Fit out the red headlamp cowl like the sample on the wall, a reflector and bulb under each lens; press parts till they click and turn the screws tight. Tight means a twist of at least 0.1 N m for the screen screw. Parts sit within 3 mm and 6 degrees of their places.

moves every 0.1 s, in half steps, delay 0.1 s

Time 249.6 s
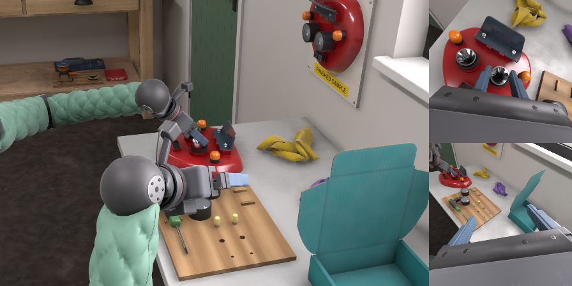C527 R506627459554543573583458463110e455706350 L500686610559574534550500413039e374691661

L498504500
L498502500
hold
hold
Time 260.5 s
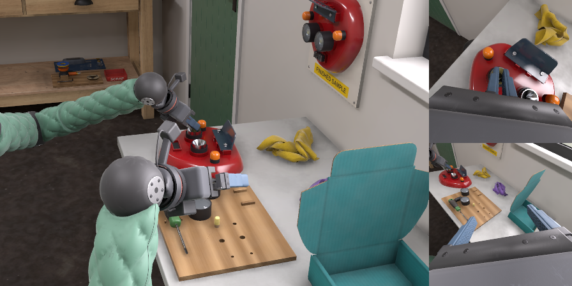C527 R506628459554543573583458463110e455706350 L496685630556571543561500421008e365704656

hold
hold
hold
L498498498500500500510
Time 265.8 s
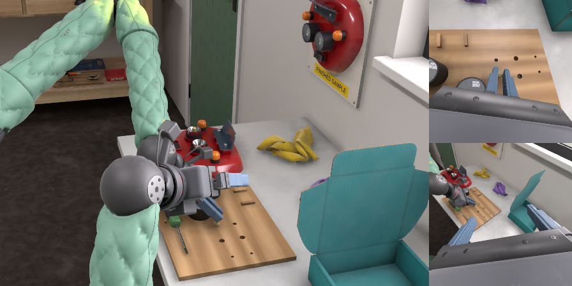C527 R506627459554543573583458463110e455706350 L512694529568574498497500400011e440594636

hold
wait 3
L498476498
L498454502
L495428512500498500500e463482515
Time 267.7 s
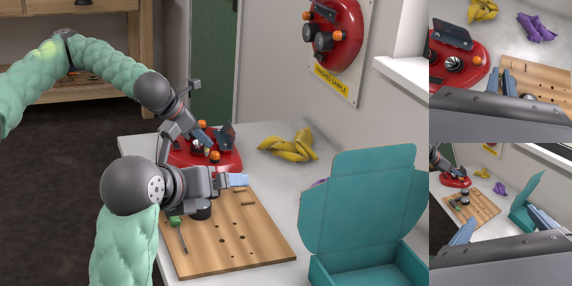C527 R506627459554542573583458463110e455706350 L505671576565574520530500405010e395640666

L484500583502482500500e464602497
L483500592502480500500e459600493
L481508596502480500500e455604489
L486514585502484500500
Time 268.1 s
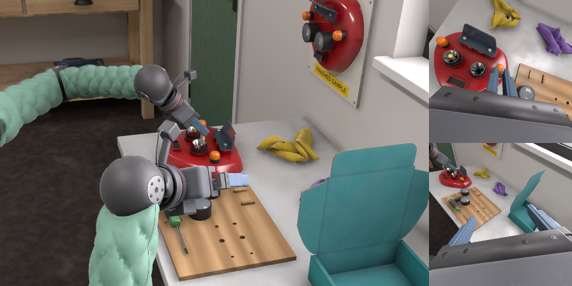C527 R506627458554542573583458463110e455706350 L502671597561574529544500410010e387669666

L489518565502488500500
L491518541
L494514523
hold
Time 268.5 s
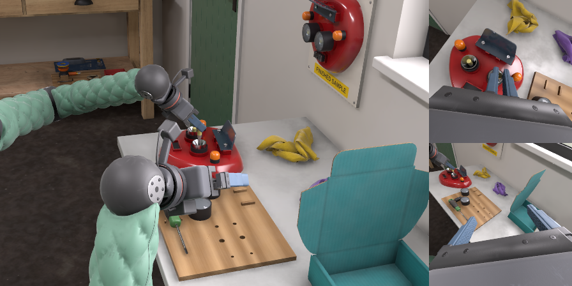C527 R506627459554543573583458463110e455706350 L500675608559574533549500413010e379685663

hold
L498496498500498500500
hold
hold
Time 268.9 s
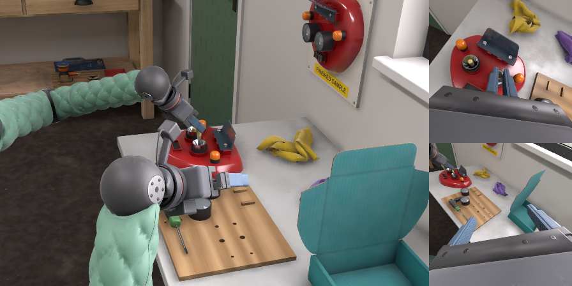C527 R506627459554543573583458463110e455706350 L500676610558574534550500414010e378687663

L498498500
L498500500
L498502500
L498504498
L498508498
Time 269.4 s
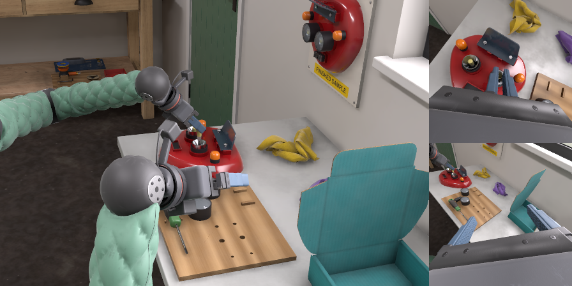C527 R506627459554543573583458463110e455706350 L500677610558574534550500414010e377687663

L498508498
L498506498
L498506498
L498508498
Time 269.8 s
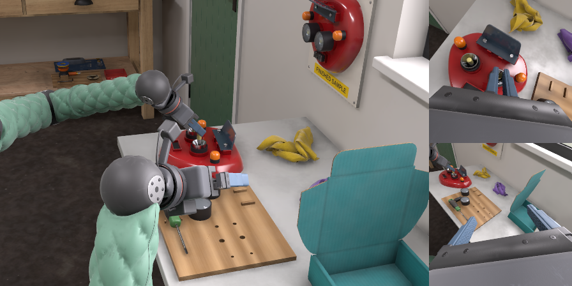C527 R506627459554543573583458463110e455706350 L500680610558574534550500414010e377688662

L498508498
L498508498
L498508500
L496508500
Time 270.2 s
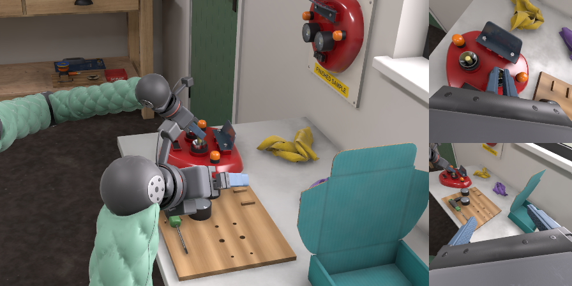C527 R506627459554543573583458463110e455706350 L500682610558574534550500414010e376689662

L496508498
L498508498
L498508498
L498508498
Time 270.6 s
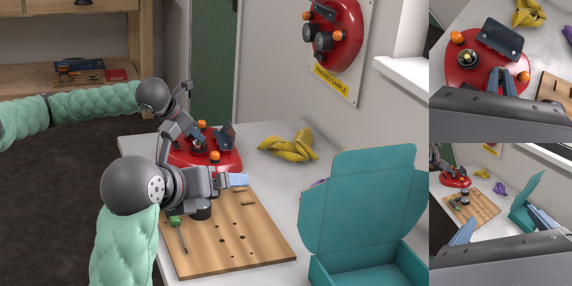C527 R506627459554543573583458463110e455706350 L500685610558574534550500414010e375691661

L500508498
L500512500
L500516500
L500520500
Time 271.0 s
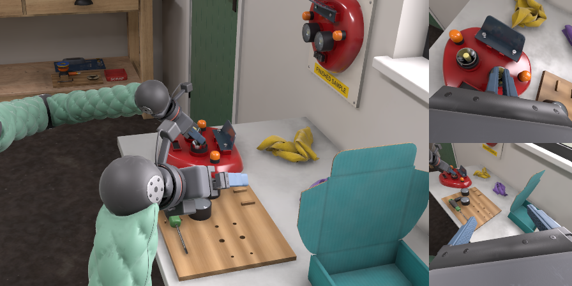C527 R506627458554542573583458463110e455706350 L500686610559573534550500414010e374691661

L500524500
L498498500500500500500
L498498500498500502500
hold
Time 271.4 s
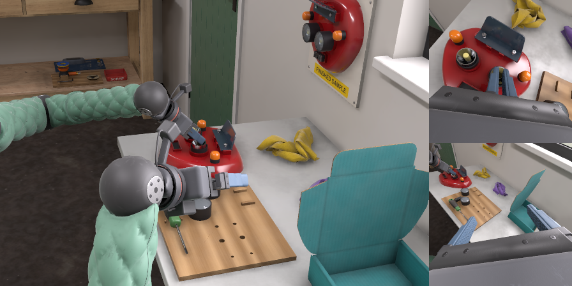C527 R506627458554542573583458463110e455706350 L500686610560572535550500414009e373692661

hold
hold
hold
L498496498500500500500
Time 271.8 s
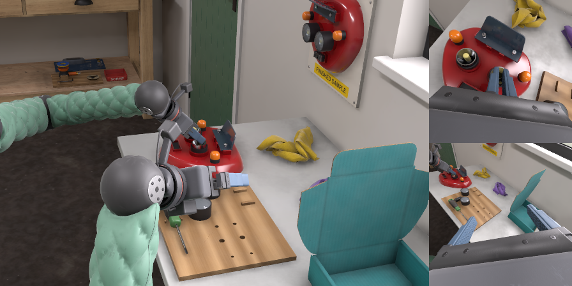C527 R506627459554543573583458463110e455706350 L500686610559573534550500414008e374692661

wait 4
L498496498500500500510
L498496498500500500506
hold
hold
hold
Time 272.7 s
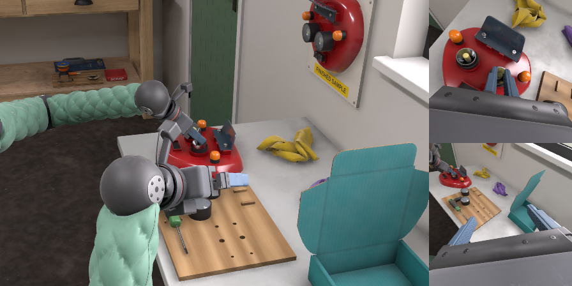C527 R506627459554543573583458463110e455706350 L500686610559573534550500414014e374692661

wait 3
L498478498500502502500
L497460492500504502500
L499454466500514502500
L500464442500526500540
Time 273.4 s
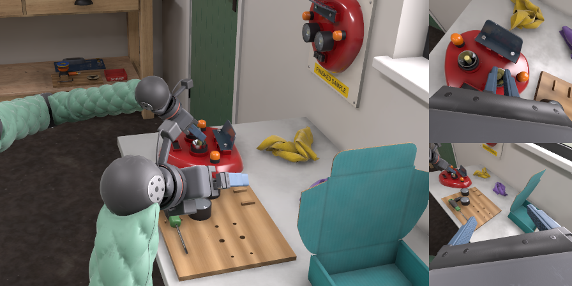C527 R506627459554543573583458463110e455706350 L500682609559573534549500413014e376689662

L500478426500534500540
L500494420498536500540
L502502416498538500540
L499502414500538500520
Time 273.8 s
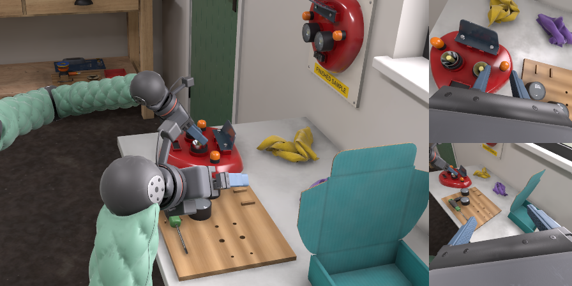C527 R506627459554543573583458463110e455706350 L501678595565574520529500404053e380684663

L500502416500538500500
L500502416500538500500
L498504416498538500500
L497504414498538500500
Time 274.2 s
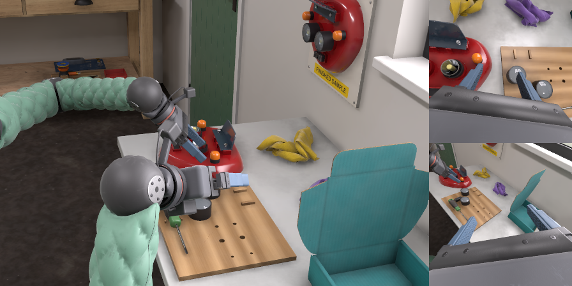C527 R506627459554543573583458463110e455706350 L501679577567574501501501400073e384677665

L498502416500538498500
L498502418500538498500
L496506418498536500500
L496508418498534500500
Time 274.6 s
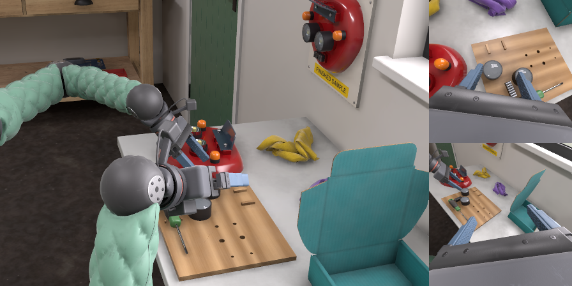C527 R506627459554543573583458463110e455706350 L501680559565574483474501404073e390662666

L496514426500530500500
L497522438500522500500e549360482
L497522458500512500500
L498518476498506500500
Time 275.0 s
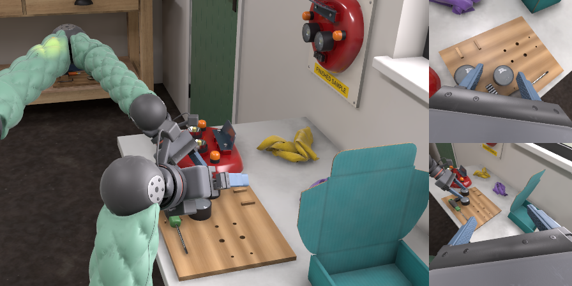C527 R506627458554542573583458463110e455706350 L501684544560574469454501411073e398633665

L497508490
hold
hold
L498496498
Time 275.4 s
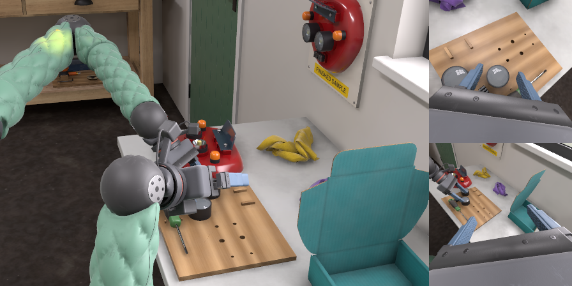C527 R506627459554543573583458463110e456706350 L501687541559574467452500412073e401628664

L498498498
L500510498
L500524500
L500534502
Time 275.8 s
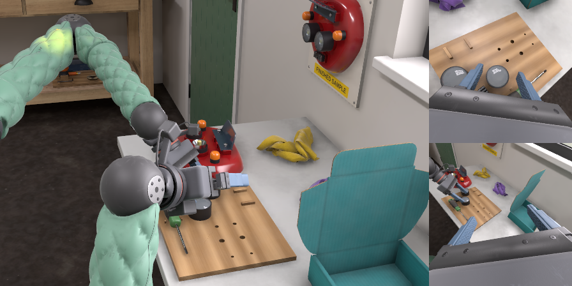C527 R506627458554542573583458463110e455706350 L501687540559574467452500412073e402628663

L498536500
L498528500502500500500
L498516500
L498506498
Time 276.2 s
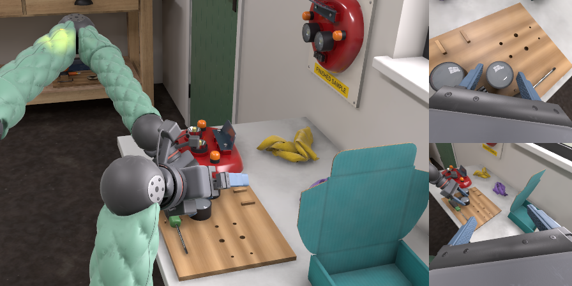C527 R506627459554543573583458463110e455706350 L501695541559574467452500412073e404627663

hold
L498496500
L498496500500500500460
L498496500500500500460
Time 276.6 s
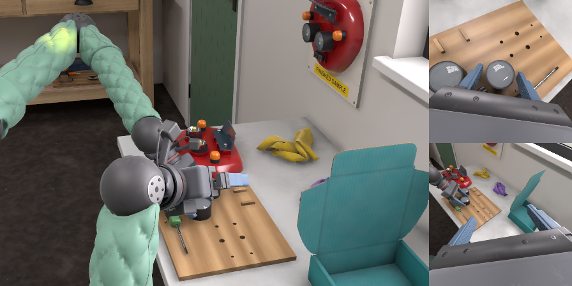C527 R506627459554543573583458463110e455706350 L501697541559574468452500412073e404626663

L498496500500500500460
L498496500500500500460
L498496498500500500490
L498496498500500500490
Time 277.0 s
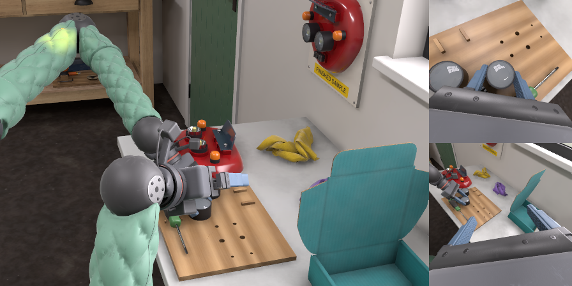C527 R506627459554543573583458463110e455706350 L502697541559574468452500412055e404626663

L496496500500500500490
hold
hold
hold
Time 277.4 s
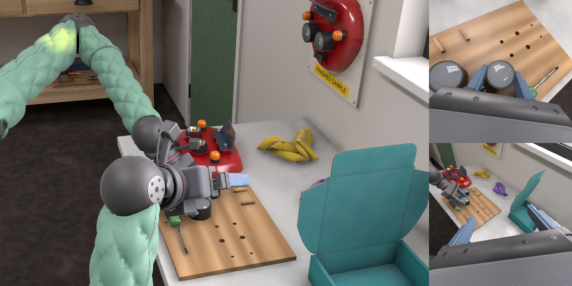C527 R506627459554543573583458463110e455706350 L501697541559574468452500412055e404627663

hold
hold
L498478498
L498456500e496494500
L497432510500496498500e482510505
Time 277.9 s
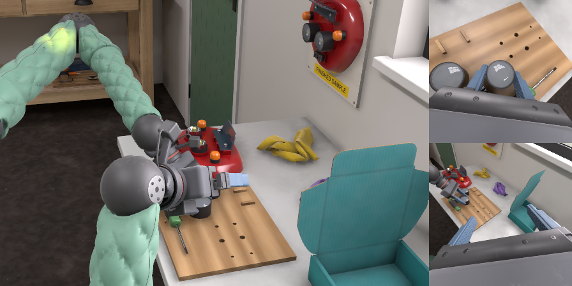C527 R506627459554543573583458463110e455706350 L501695541559574467452500412055e404626663

L498416522500490498500e475528510
L496420546500482500500
L495432571500472500500
L496456585500466500500
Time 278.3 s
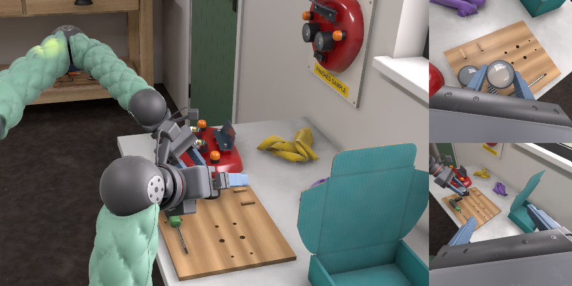C527 R506627459554542573583458463110e455706350 L501678548562574473460500408055e397637666

L495474593500464500500e466620499
L493488595502464500500
L493496593502462500500
L493498595502460500500
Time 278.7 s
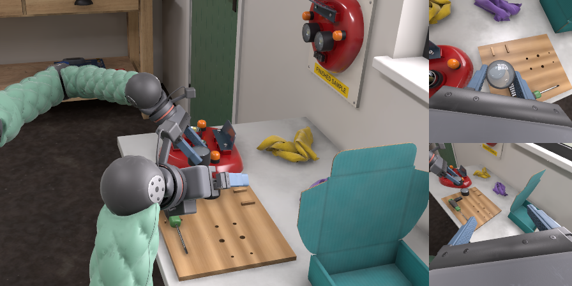C527 R506627459554543573583458463110e455706350 L500674568567574490485500401055e388667666

L493498595502462500500
L493498595502462500500
L493498595502462500500
L493498595502462500500
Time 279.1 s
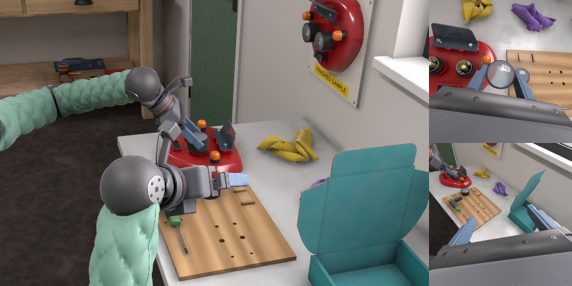C527 R506627459554543573583458463110e455706350 L499674588567574508513500401055e381684663

L491498593502462500500
L491498593502462500500
L491496593500462500500
L491500595500464500500
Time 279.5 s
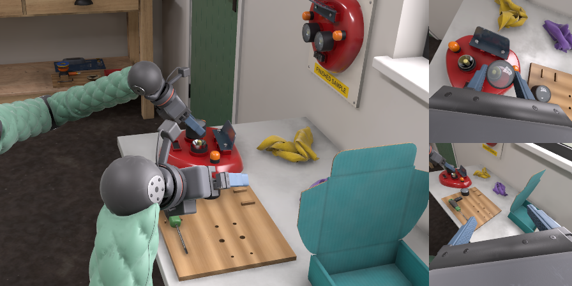C527 R506627459554542573583458463110e455706350 L497674608562574526538500408055e376692661

L491504591502466500500
L492512579502472500500
L493518561502480500500
L495518540
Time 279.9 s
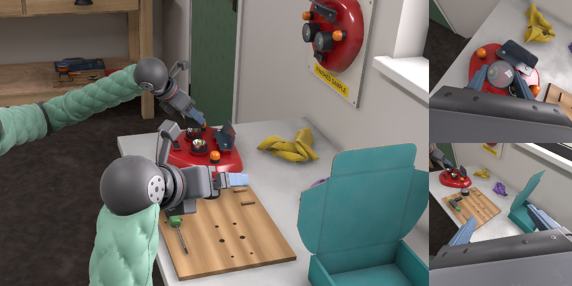C527 R506627459554543573583458463110e455706350 L496676626555574538558500418055e372697659

L496514520502496498500
L497506508
hold
hold
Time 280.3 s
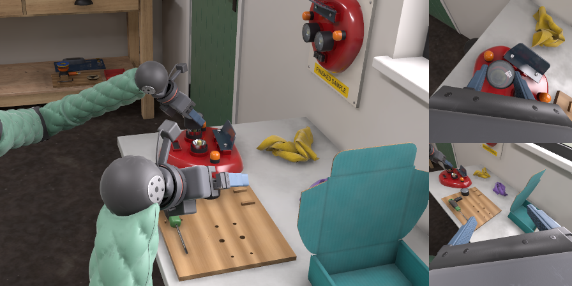C527 R506627459554543573583458463110e455706350 L495679630554574541560500420055e369701658

hold
L500498498
L500502498
L500504498
L498506498
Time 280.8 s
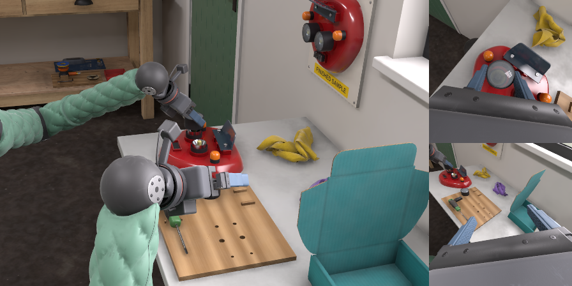C527 R506627459554543573583458463110e455706350 L496680630554574541560500420055e368701658

L498506498
L498508498
L498508498
L498508498
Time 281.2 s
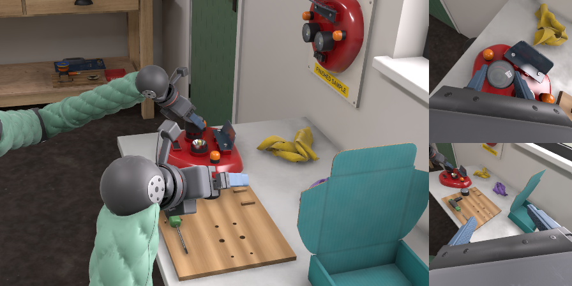C527 R506627459554543573583458463110e455706350 L496682630554574541560500420055e368702657

L498506498
L498508498
L498508498
L498508498
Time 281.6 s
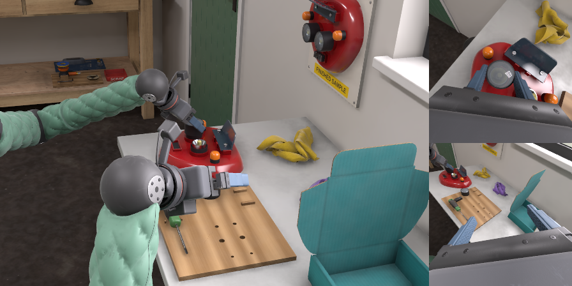C527 R506627459554543573583458463110e455706350 L496685630554574541560500420055e366703657

L498508498
L498508498
L498508498
L498508498
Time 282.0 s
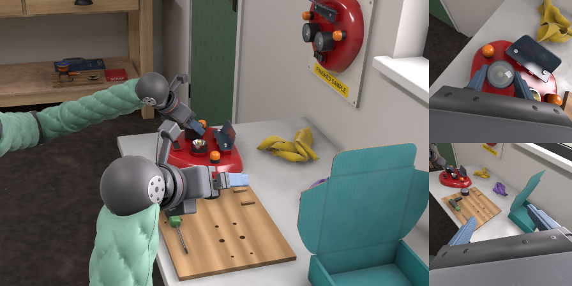C527 R506627459554543573583458463110e455706350 L496687630554574541560500420055e365704656

L498508498
L500512500500500502500
L500518500
L500522500
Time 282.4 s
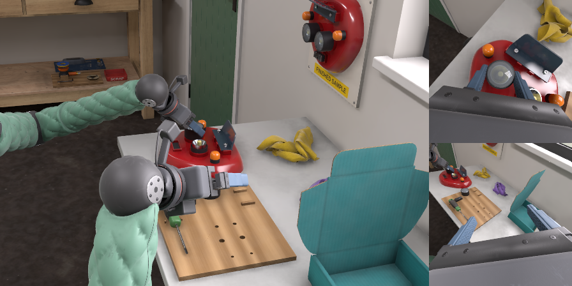C527 R506627458554542573583458463110e455706350 L496688630554573542560501420055e365704656

L500526500
L500498500498500502500
hold
hold
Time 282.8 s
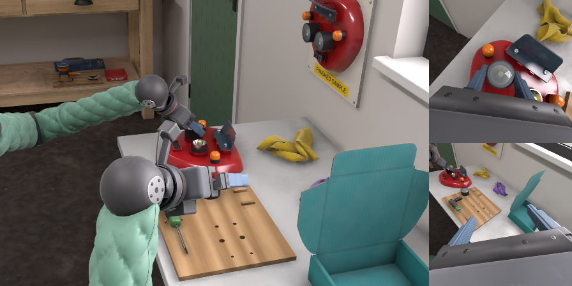C527 R506628459554543573583458463110e455706350 L496688630555573542560500420055e365705656

hold
hold
hold
L496498496498500502510
hold
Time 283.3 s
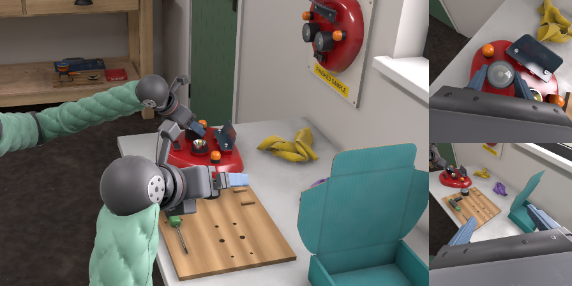C527 R506627459554543573583458463110e455706350 L496688630555573542560500420055e365704656

hold
hold
hold
hold
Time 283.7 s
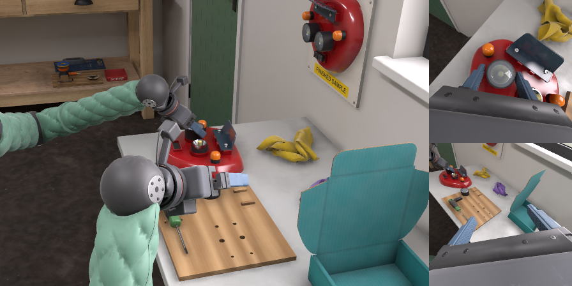C527 R506627459554543573583458463110e455706350 L496688630554573541560500420065e365704656

L498474498
L498452498500498500500
L497432492500490500500
L495430484500480500500
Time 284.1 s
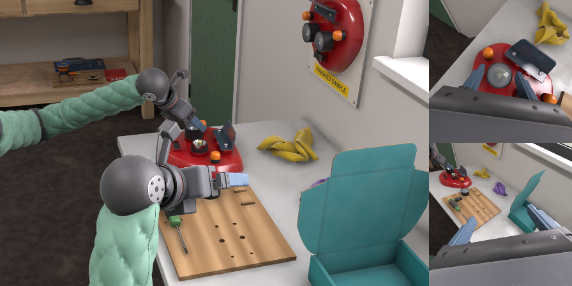C527 R506627459554543573583458463110e455706350 L496684630554574541561500421065e367702657

L494452476500472500500
L494482470500464500469
L494496470500460500500e546390529
L494500468500460500500e546370529
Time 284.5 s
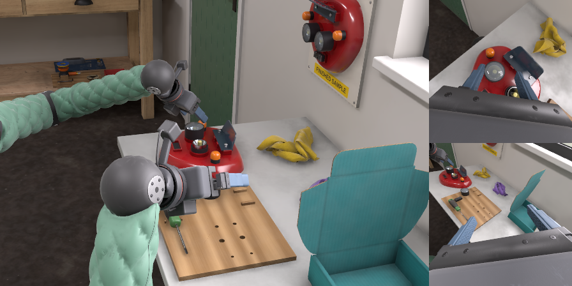C527 R506627459554543573583458463110e455706350 L495675625543574552578500437064e377689662

L493500466500462502500e552372522
L491500467498462500500e559374510
L491500467498462500500
L491500467500462500500
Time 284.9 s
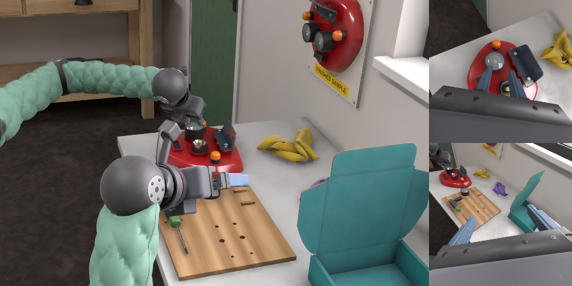C527 R506627459554543573583458463110e455706350 L494676618526574562592500462034e387663667

L491498467500460500500
L491498465498460500500e562328475
L491498465498462500500e561330463
L491498465500462500500e564336451
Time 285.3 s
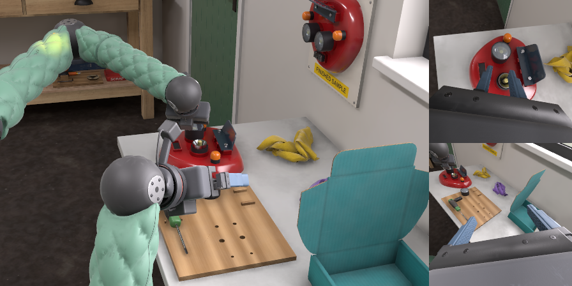C527 R506627459554543573583458463110e455706350 L493676611507574567600500490034e399632665

L491500465500460500500e566350441
L493500464498460498500e565364433
L493500462498460498500e563378427
L491500463498462500500e562388423
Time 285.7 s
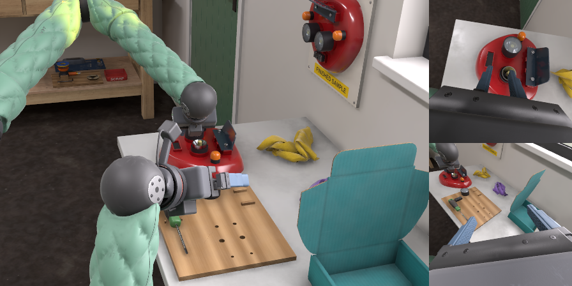C527 R506627459554543573583458463110e455706350 L492677604488574566598499519034e411600653

L491500461498462500500e560398419
L493498462498460500500e558408415
L493500460500460500500e556428421
L493498460500462498500e548462446
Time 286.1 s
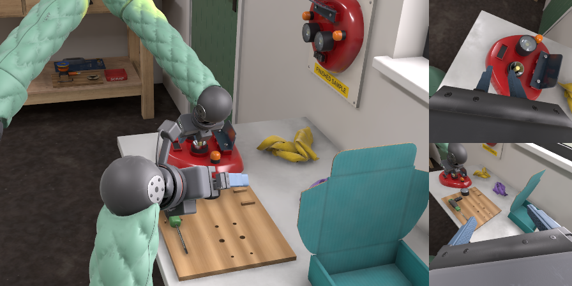C527 R506627459554543573583458463110e455706350 L491678596468574559588500547034e422578637

L493500462498462498500e542490467
L493500462498460500500e540502475
L493500460500460500500
L493500458500460500500
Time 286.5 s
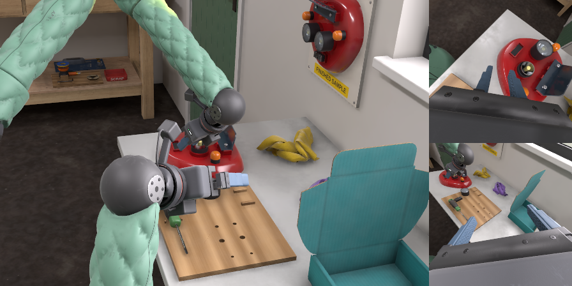C527 R506627459554543573583458463110e456706350 L490679588453574548571500570034e429572629

L495500458498462500500
L495500458498462500500
L495500460500462498500
L495500458500460500500e524520498
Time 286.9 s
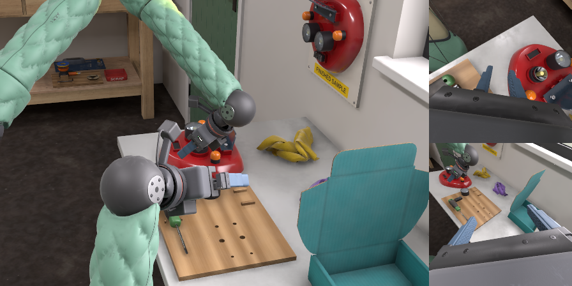C527 R506627459554543573583458463110e455706350 L489679579442574532548500588034e433572626

L495500458500460500500e522524502
L497502460500460500500
L499500458500462498500
L497500456500462500500
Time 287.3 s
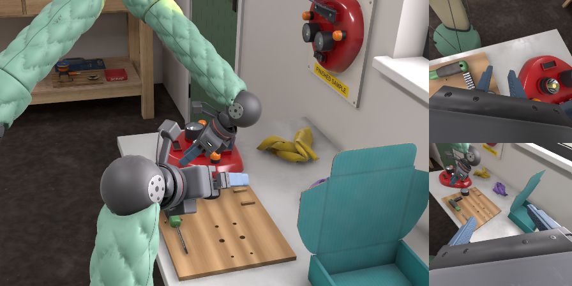C527 R506627459554543573583458463110e456706350 L489680570435574514521499598034e435575627

L497498458498462500500
L499500458498460500500
L499502458500462498500
L499504456500462500500e511526511
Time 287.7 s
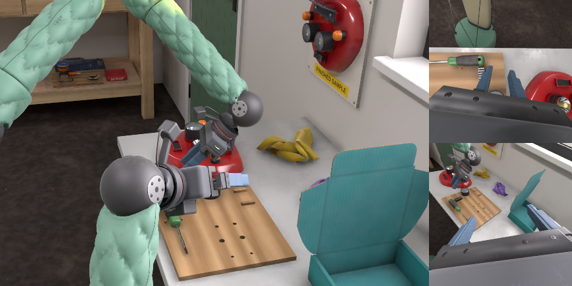C527 R506627459554543573583458463110e455706350 L489681561434574495492500600034e435575627

L501512458500468500500e514544523
L501522462498474500500e521538512
L499522466e526520496
L496518476500494500500
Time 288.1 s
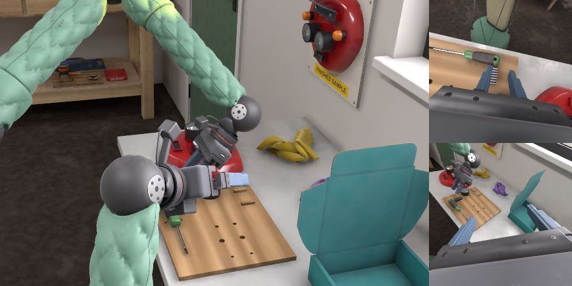C527 R506627459554543573583458463110e455706350 L489685553436574480471500596034e436581631

L497508488
hold
L498498498500500498500
hold
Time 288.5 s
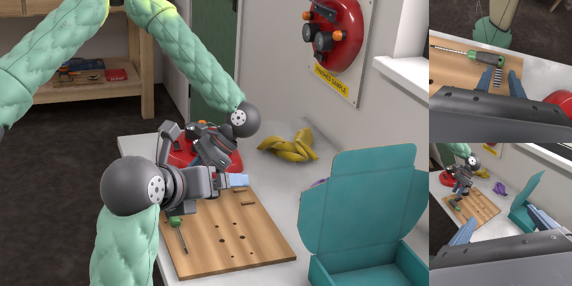C527 R506627459554542573583458463110e455706350 L489687551436574480470500595034e438582630

R498498498
L498498500
L498510500500498500500
L498524498500496500500
L498534498500496500500
